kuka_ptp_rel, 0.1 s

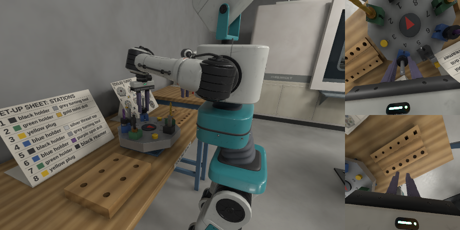R joints 98 80 -89 121 -84 97 -103, 361 -361 193, 0 0 -100, -58 -81 0, 24. L joints 96 -13 -102 49 -76 84 38, 512 -101 147, 1 -1 -100, 38 93 0, 37. Torso joints 379. Base. Camera -45 691 472, 40 -85 -35, -90 -43 2

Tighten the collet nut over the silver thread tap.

L: PTP_REL {A1 -0.16, A2 0.05, A3 0.30, A4 -0.08, A5 -0.30, A6 0.17, A7 -5.80}
L: GRIP(27.5)
